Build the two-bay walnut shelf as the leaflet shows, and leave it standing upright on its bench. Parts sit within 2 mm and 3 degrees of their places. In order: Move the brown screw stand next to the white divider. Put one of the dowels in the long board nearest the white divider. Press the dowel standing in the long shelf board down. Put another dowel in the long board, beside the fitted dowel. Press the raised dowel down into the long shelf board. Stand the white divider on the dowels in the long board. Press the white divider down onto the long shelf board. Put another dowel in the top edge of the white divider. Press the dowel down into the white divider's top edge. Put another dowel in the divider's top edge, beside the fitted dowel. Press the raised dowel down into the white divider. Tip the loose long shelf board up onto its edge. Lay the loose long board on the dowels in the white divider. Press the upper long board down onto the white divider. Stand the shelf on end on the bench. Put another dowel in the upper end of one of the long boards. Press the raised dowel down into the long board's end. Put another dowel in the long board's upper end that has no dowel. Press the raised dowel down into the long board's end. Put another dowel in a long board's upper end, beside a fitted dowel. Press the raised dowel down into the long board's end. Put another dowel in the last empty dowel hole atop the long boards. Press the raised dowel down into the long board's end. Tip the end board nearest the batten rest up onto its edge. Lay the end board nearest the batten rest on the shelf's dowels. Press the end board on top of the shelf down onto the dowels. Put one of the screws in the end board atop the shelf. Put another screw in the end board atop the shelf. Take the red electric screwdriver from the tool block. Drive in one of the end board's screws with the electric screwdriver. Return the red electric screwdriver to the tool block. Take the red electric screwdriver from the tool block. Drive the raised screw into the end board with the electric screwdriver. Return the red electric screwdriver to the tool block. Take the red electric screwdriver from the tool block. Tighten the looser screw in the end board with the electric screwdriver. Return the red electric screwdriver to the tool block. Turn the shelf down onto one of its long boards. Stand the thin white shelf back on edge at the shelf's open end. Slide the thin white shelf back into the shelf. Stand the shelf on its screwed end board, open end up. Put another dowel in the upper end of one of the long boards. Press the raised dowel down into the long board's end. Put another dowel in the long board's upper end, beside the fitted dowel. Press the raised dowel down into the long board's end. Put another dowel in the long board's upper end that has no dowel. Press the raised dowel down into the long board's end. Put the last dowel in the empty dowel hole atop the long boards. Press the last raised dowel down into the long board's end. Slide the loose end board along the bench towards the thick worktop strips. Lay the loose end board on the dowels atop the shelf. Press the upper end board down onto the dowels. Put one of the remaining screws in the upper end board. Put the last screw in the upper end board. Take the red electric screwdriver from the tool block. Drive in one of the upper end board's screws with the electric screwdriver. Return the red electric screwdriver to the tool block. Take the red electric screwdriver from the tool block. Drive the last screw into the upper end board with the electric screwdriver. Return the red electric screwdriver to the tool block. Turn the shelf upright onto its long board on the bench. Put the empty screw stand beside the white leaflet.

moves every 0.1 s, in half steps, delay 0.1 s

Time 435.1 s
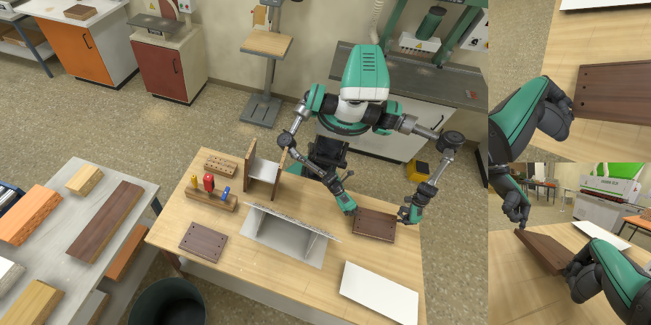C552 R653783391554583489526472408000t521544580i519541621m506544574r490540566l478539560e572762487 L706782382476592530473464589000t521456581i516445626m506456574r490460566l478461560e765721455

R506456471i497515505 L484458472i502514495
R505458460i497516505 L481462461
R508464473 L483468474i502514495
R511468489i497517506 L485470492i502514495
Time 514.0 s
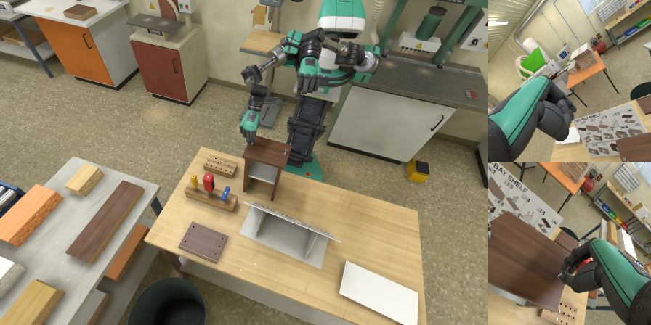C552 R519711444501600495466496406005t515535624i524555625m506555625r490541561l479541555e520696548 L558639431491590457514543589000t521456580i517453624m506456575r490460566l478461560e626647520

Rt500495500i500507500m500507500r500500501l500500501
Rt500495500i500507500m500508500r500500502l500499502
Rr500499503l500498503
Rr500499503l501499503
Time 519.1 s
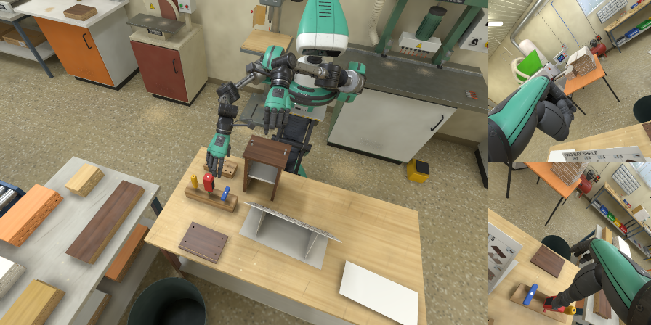C552 R487702400501600495467496406096t515489623i521605624m504605626r487600623l471594608e489692502 L527639388491590457514543589000t521456580i517453624m506456575r490460566l478461560e594647477

R500498502500498502500t500503501i500493501m500497500r500498499l501495502
R495498507499488504500t500509501i500487501m500490500r500489500l501495502
R490500515497478506500t500511501i500485501m500488500r500488500l500490504
R485500522497470508500t500512500i500488500m500488500r500488500l500496501
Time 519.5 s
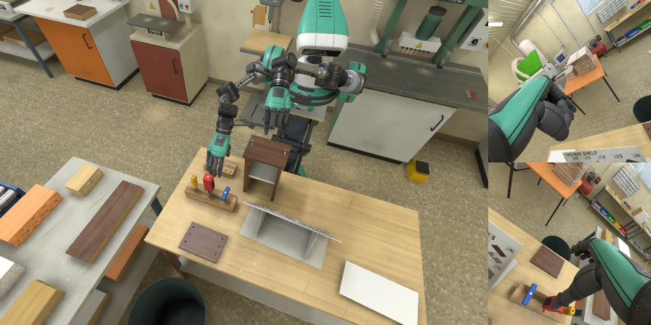C552 R487702401499600495472495404088t515494625i521595625m504600625r488597622l472593608e487692504 L527639388491590457514543589000t521456580i517453624m506456575r490460566l478461560e594647477

R483500524496466512500t500511500i500495500m500488500r500496500l500496501
R483498524494464511500t500505500i500496500m500495500r500495500
R482500526494464511500t500505500m500495500r500496500
R482500526496464512500t500504500i500497500m500500499
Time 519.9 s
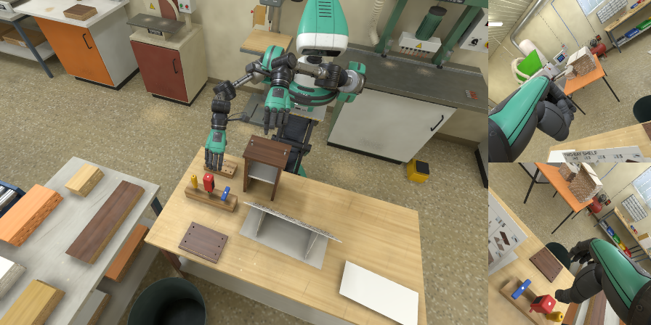C552 R483702406493599490497490401067t515505624i521586625m504588625r488589622l472588609e483695511 L527639388491590457514543589000t521456580i517453624m506456575r490460566l478461560e594647477

R483500524497464510500t500501500i500499500m500499500r500499500
R483502524497462510500t500501500i500499500m500499500
R480502526496462512500i500501500
R480506526496464512500
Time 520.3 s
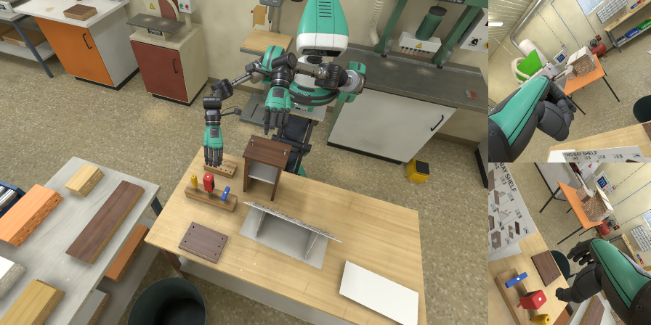C552 R479702411488598485525488404063t515508624i521585625m504586625r488586622l472588609e480696516 L527639388491590457514543589000t521456580i517453624m506456575r490460566l478461560e594647477

R483510524496464512500m500499500
R485522522497464510500
R485534520497464510500
R485550518496464512500
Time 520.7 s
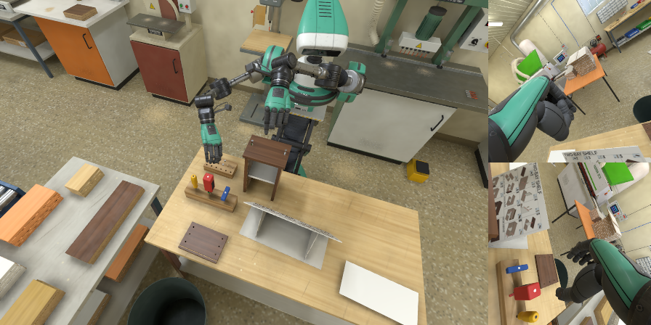C552 R475706416485596478551489415062t515508624i521585625m504585625r488586622l472588609e478698520 L527639388491590457514543589000t521456580i517453624m506456575r490460566l478461560e594647477

R488560515496464512500
R492568511496462512500
R495570509496462512500
R497574510496464512500
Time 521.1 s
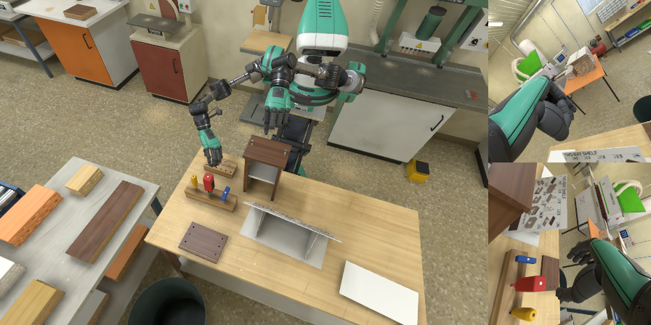C552 R473719419483594471573492432062t515508624i521585625m504585625r488586622l472588609e478704523 L527639388491590457514543589000t521456580i517453624m506456575r490460566l478461560e594647477

R497574508496464512500
R495574507496464512500
R495568505497466510500e507512495
R495556505497472508500 Le500500500
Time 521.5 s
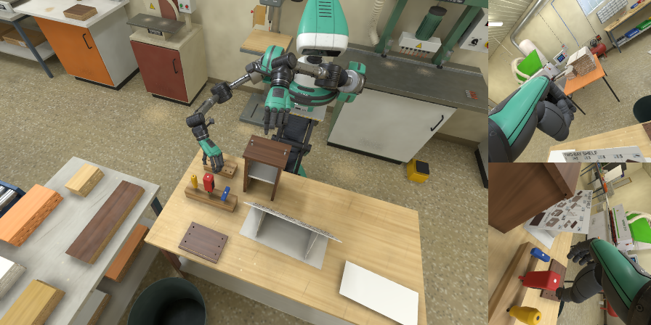C552 R472735420484592464589497454062t515508624i521585625m504585625r488586622l472588609e480708523 L527639388491590457514543589000t521456580i517453624m506456575r490460566l478461560e595647476

R497538504497480506500
R499520504499490504500
R500506502500496502500
hold
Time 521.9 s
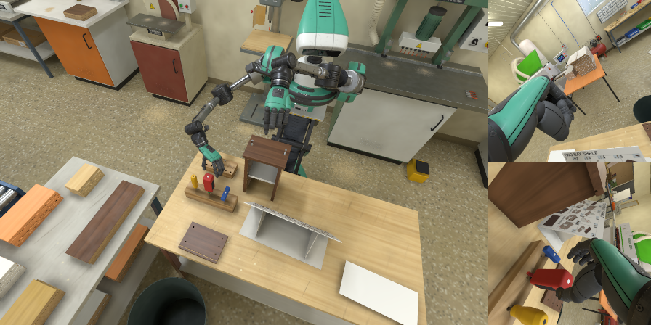C552 R471742421485591461594500465062t515508624i521585625m504585625r488586622l472588609e480709522 L527639388491590457514543589000t521456580i517453624m506456575r490460566l478461560e594647477

hold
hold
R496514497
R491530493500500498500
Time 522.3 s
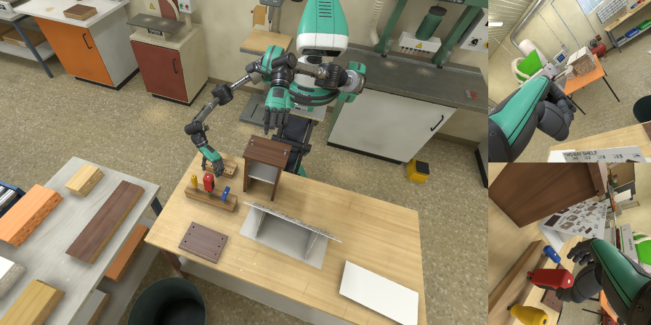C552 R471743420485591460594500465062t515508624i521585625m504585625r488586622l472588609e481709522 L527639388491590457514543589000t521456580i517453624m506456575r490460566l478461560e594647477

R487542488
R488544486
R492544483
R494544481
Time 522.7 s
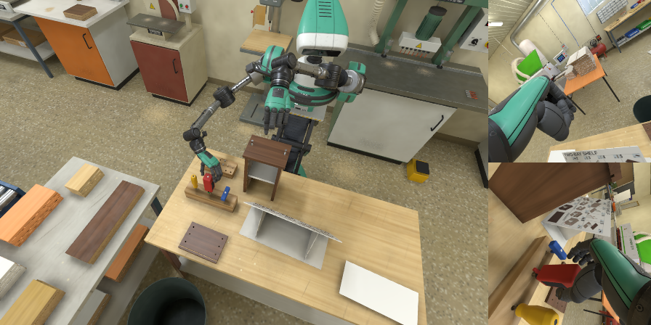C552 R469752417487591461594499466062t515508624i521585625m504585625r488586622l472588609e484710517 L527639388491590457514543589000t521456580i517453624m506456575r490460566l478461560e594647477

R494540483
R496532487
R497518492
hold
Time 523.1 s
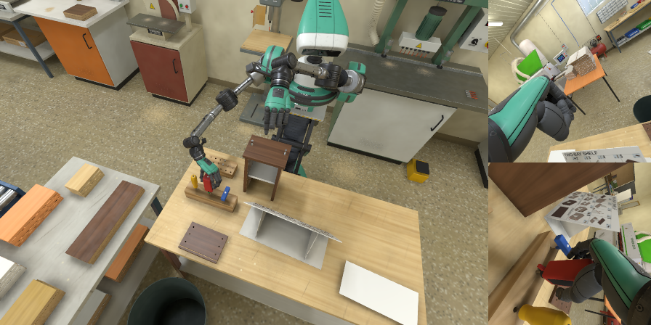C552 R468759415486591461594499466062t515508624i521585625m504585625r488586622l472588609e487710512 L527639388491590457514543589000t521456580i517453624m506456575r490460566l478461560e594647477

hold
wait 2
Rt500503500i500497500m500497500r500497500l500497500
Rt500505500i500495500m500495500r500495500l500495500
Rt500505500m500495500r500495500
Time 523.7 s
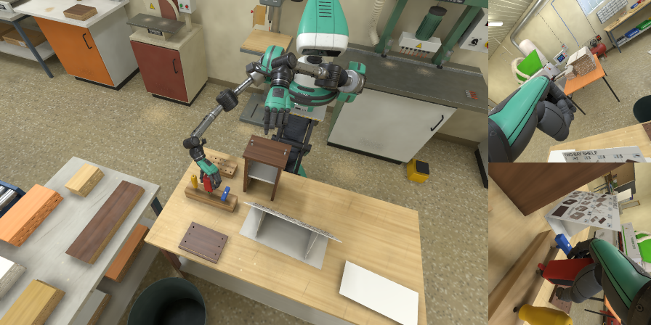C552 R468759414486591461594499465058t515510624i521583625m504583625r488584622l472585609e487710512 L527639388491590457514543589000t521456580i517453624m506456575r490460566l478461560e594647477

Rt500504500i500495500m500495500r500495500l500496500
Rt500504500i500495500m500495500r500495500l500496500
Rt500504500i500495500m500495500r500495500l500496500
Rt500504500i500495500m500495500r500495500l500496500
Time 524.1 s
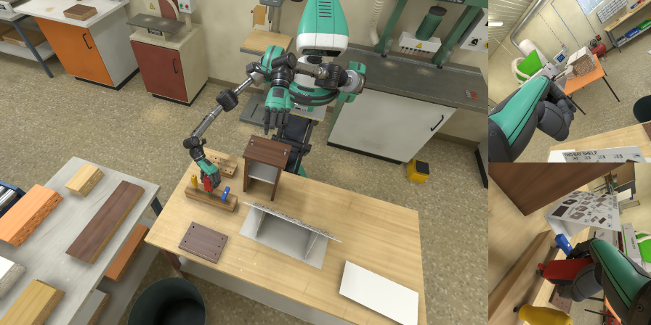C552 R468759415486591461594499465046t515515624i521577626m504576625r488578622l472579609e487710512 L527639388491590457514543589000t521456580i517453624m506456575r490460566l478461560e594647477

Rt500504500i500495500m500495500r500495500l500496500
Rt500504500i500495500m500495500r500495500l500495500
Rt500504500i500494500m500499500r500495500l500496500
Rt500502500i500498500r500495500l500494500
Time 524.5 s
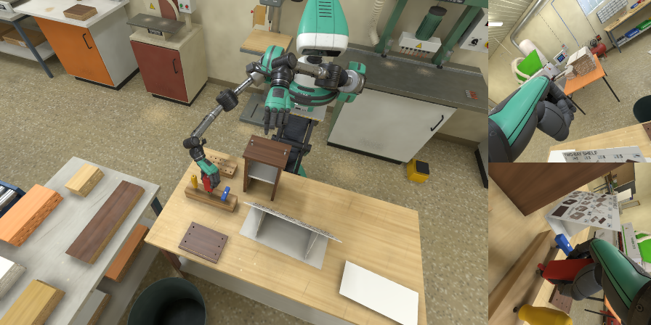C552 R468759414486591461594499465040t515518625i521572626m504573626r488571622l472574609e487710512 L527639388491590457514543589000t521456580i517453624m506456575r490460566l478461560e594647477

Rt500508499i500497499m500499499r500496500
Rt500513498i500495499m500497499
Rt501513497i500494498
Rt501514497i499492498m500495499r500497499l500498500
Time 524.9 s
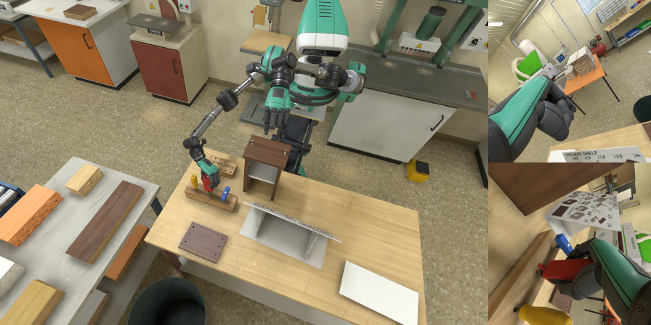C552 R468759415486591461594499465038t515520624i521572626m504573625r488569622l472570609e487710512 L527639388491590457514543589000t521456580i517453624m506456575r490460566l478461560e594647477

hold
hold
Rt500513498
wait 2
R502496500
hold
R500498500
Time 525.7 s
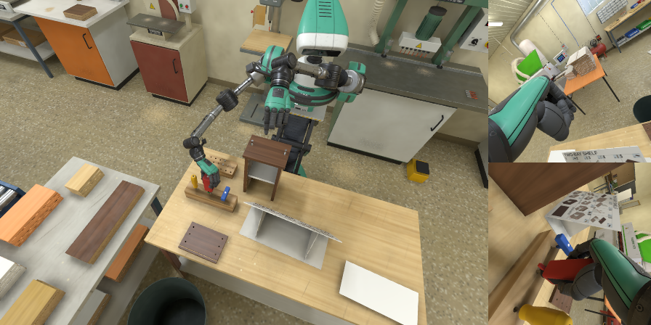C552 R468759415486591461594499465038t516519624i521572625m504572625r487568622l472568609e487710513 L527639388491590457514543589000t521456580i517453624m506456575r490460566l478461560e594647477

hold
R502494500
R502476500
R500454500
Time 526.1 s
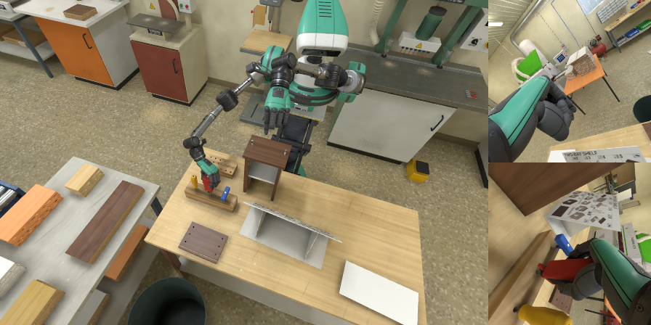C552 R468758414486591461594499466038t516519624i521572625m504572625r487568622l472568609e487710513 L527639388491590457514543589000t521456580i517453624m506456575r490460566l478461560e594647477

R500438500
R502430502
R502426502
R500430502
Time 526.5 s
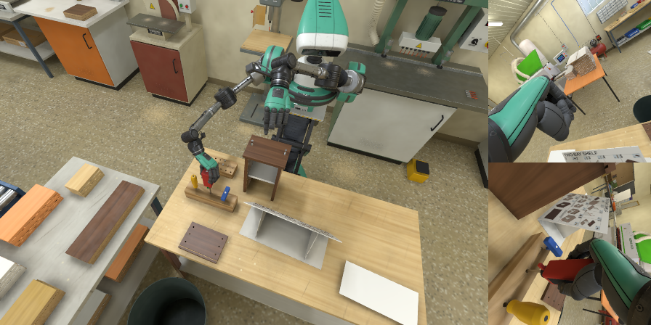C552 R468744415486591461594499465038t516519624i521572625m504572625r487568622l472568609e484706514 L527639388491590457514543589000t521456580i517453624m506456575r490460566l478461560e594647477

R502438500t499514497i500492499
R502448500
R502468500
hold
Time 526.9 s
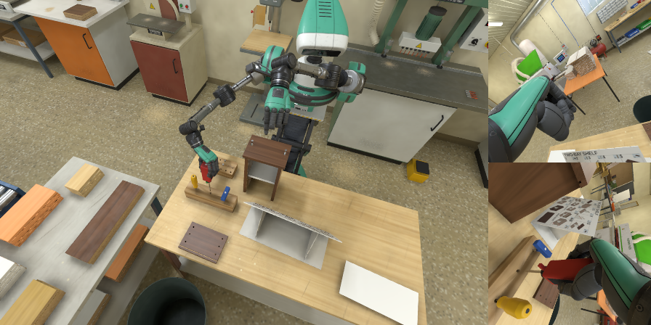C552 R468734414486591460594499465038t516520624i521572626m504572625r487568622l472568609e484703513 L527639388491590457514543589000t521456580i517453624m506456575r490460566l478461560e594647477

hold
B499500500
B491499500
B476498500
B461497500
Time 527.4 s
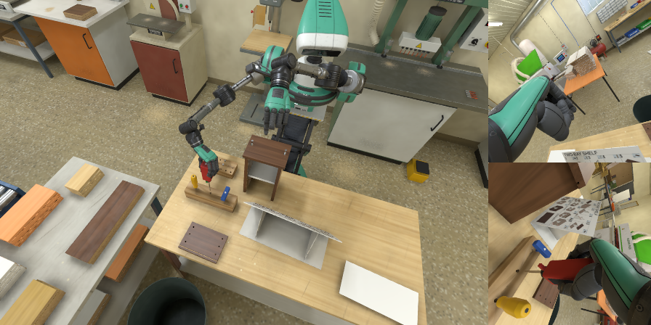C552 R468735415486591461594499465038t516520624i521572626m504572625r487568622l472568609e485703517 L527640388491590458514543589000t521456580i517453624m506456575r490460566l478461560e595647481

B452497499
Rt498514497 B452497499
B459498500
B474498500
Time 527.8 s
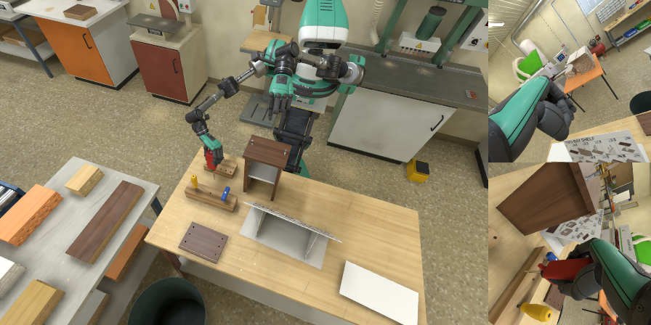C552 R474733437486591460594499465038t515519624i521572626m504572625r487568622l472568609e490703536 L533638412491590457514544589000t521456580i517453624m506456575r490460566l478461560e601647500

hold
R494508481
hold
hold
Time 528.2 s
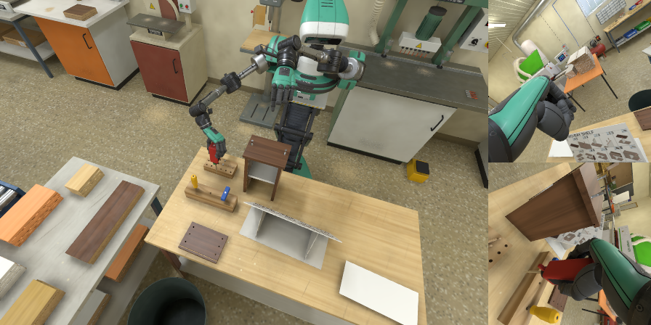C552 R474734439486591461594499465038t515519624i521572626m504572625r487568622l472568609e490703538 L533640412491590458514543589000t521456580i517453624m506456575r490460566l478461560e601647502

hold
hold
hold
hold
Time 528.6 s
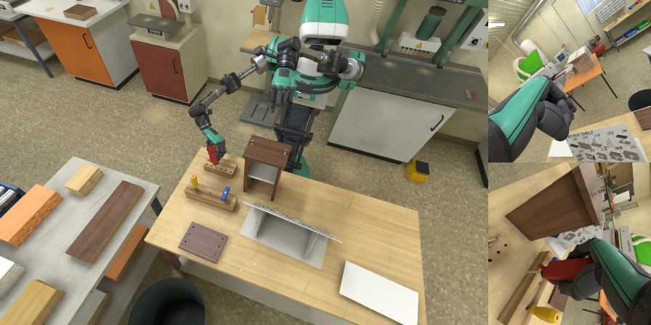C552 R475733441486591460594499465038t515519624i521572626m504572625r487568622l472568609e491703538 L534638415491590457514544589000t521456580i517453624m506456575r490460566l478461560e601647502

hold
hold
R503478504500502500500 L497512508e537486465
R507460505500506500500 L494528511502500500500e553484453
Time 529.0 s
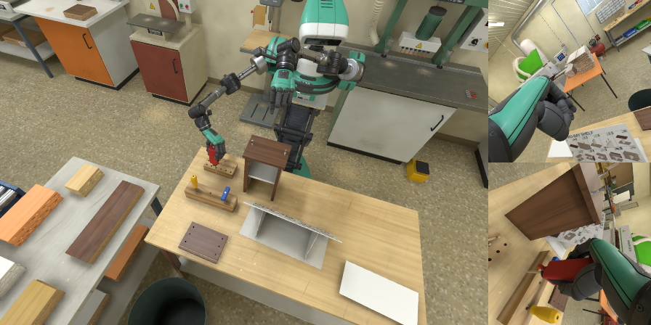C552 R474734439486591461594499465038t515519624i521572626m504572625r487568622l472568609e490702538 L533640413491590458514543589000t521456580i517453624m506456575r490460566l478461560e604646499

R508452501500508500500 L497538508502498498500e539496467
R508436499500510500500 L492556503504498499500
R508410499500516500500 L486586496506498499500
R510388499500520500500 L501604494506496497500e535530450
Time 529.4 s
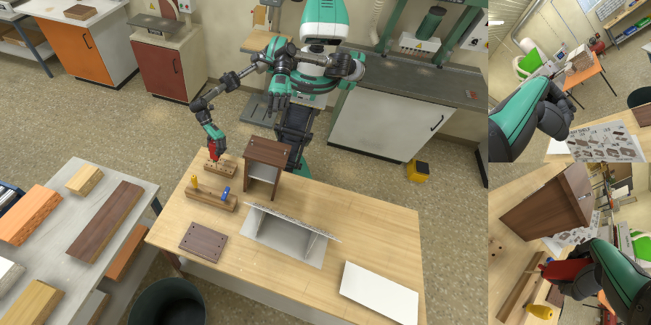C552 R476722440484591462591499459038t515519624i521572626m504572625r487568622l472568609e489699539 L531650414492591459513542590000t521456580i517453624m506456575r490460566l478461560e611647492

R514380498500520500500 L523604495506496497500e553536438
R516378498500520502500 L534596515506496497500e562532442
R518378498500520502500 L533590543506496497500
R516380500500520500500 L524586566504496497500
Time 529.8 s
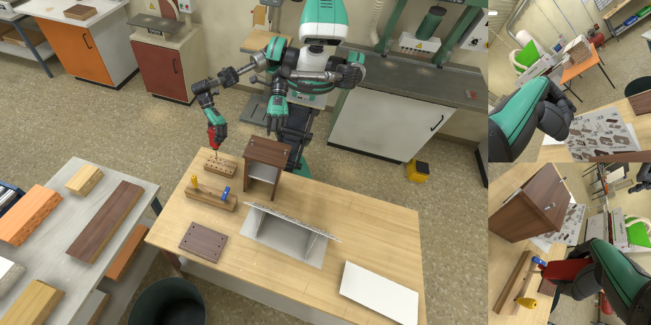C552 R478697439478591465584500445038t515519624i521572626m504572625r487568622l472568609e489689536 L535672415496593463511538592000t521456580i517453624m506456575r490460566l478461560e622653480

R514382502500520500500 L518586575506494497500
R522384501500524500500 L514584577
R537388497500526500500 L514584577506496499500
R555400493500530502500 L518584575506498499500
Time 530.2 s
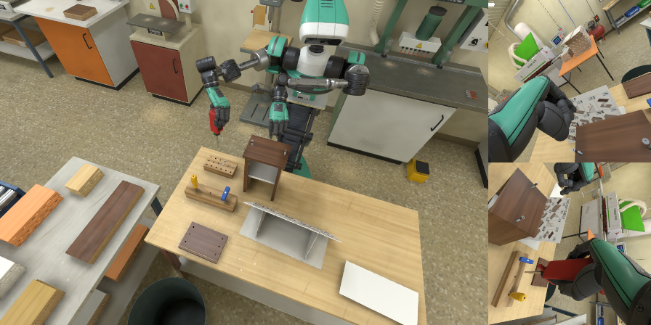C552 R482673439473591469574499432038t515519624i521572626m504572625r487568622l472568609e492676531 L538690430497594465509535593000t521456580i517453624m506456575r490460566l478461560e629656476

R574416490500536502500 L519584573506498499500
R586440489500538502500 L516572565506498499500
R590464490500538500500e522478483 L511558552506498501500
R590482490500538500500 L506534533
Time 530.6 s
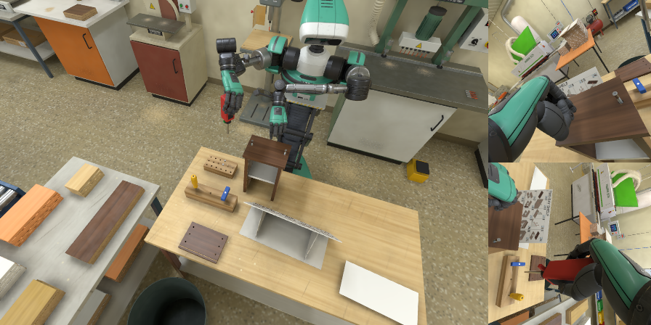C552 R497658437465591478554500416038t515519624i521572626m504572625r487568622l472568609e498669527 L542707445497595468507532594000t521456580i517453624m506456575r490460566l478461560e630660474

R590492490498538500500 L502514514
R592496488498538500500
R592498488500538500500t500514497r500499500
R594496488500538500500
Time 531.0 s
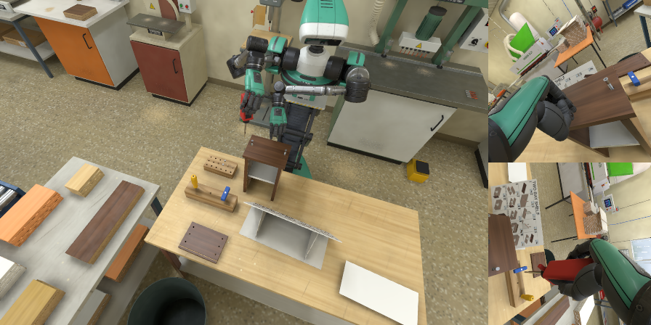C552 R516657435460591488528500404038t515519624i521572626m504572625r487568622l472568609e505666521 L542710447497595469507531595000t521456580i517453624m506456575r490460566l478461560e630661474

R594496490500538500500
R592496490500538500500e568460471
R592498490500540502500e571444483
R590496490500540502500e585446483
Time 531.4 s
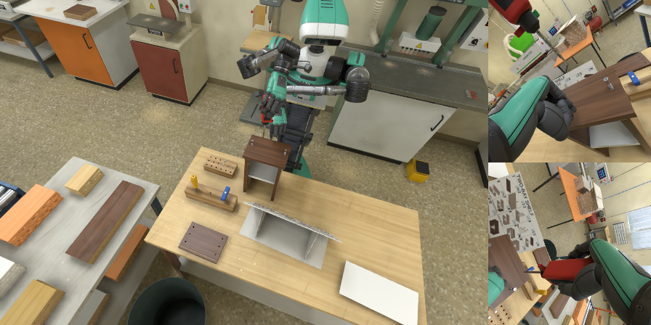C552 R535656433458591500500500400038t515519624i521572626m504572625r487569622l472568609e519658515 L542710447497595469507531595000t521456580i517453624m506456575r490460566l478461560e630660474

R590498490500538500500e601456481 L502500502
R584504489500534500500e600464489
R572516491500530500500e587472495
R547528496500520500500r501497499e549486498
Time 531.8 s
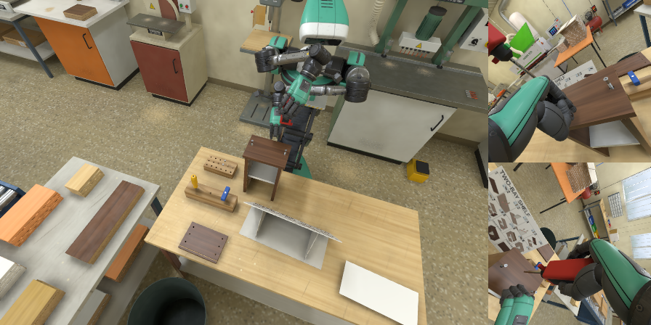C552 R554658431459591512473501404038t515519624i521572626m504572625r487569622l472568609e540650512 L542710447497595469507531595000t521456580i517453624m506456575r490460566l478461560e630661474

R520540499e504500499
R502534500498502500500e484506500
R496518501e488504498
Re496500499
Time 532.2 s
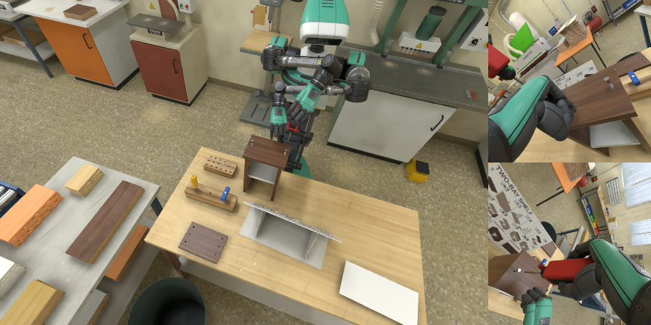C552 R558665430460591514467500406038t515519624i521572626m504572625r488568622l472568609e539651512 L542710447497595469507531595000t521456580i517453624m506456575r490460566l478461560e630661474

hold
hold
hold
R500496502r500499500
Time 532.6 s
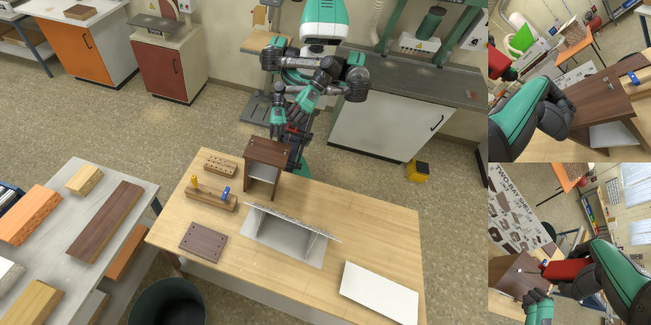C552 R558665430460591514467500406038t515519624i521572626m504572625r488568622l472568609e539651512 L542710447497595469507531595000t521456580i517453624m506456575r490460566l478461560e630660474

L499498504
R499496504 L499496504
hold
hold
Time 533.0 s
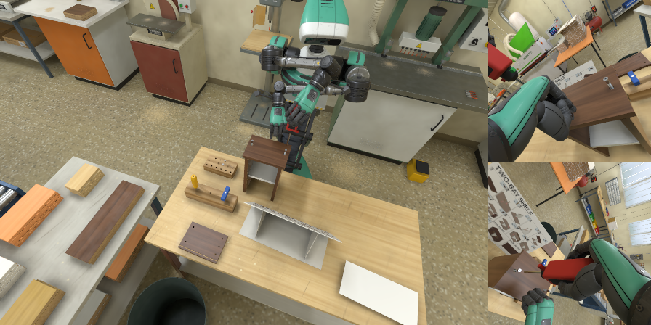C552 R558665430460591514467500406038t515519624i521572626m504572625r488569622l472568609e539651512 L542709448497595469507531595000t521456580i517453624m506456575r490460566l478461560e630660474

R502498500
L500502500
L501514496
L499526492
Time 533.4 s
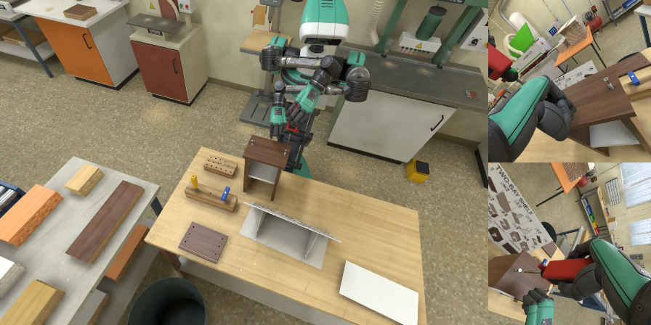C552 R558665430460591514467500406038t515519624i521572626m504572625r488569622l472568609e539651512 L542710448497595469507531595000t521456580i517453624m506456575r490460566l478461560e630661474

L499530492
L499528494
L500524498
L500522500
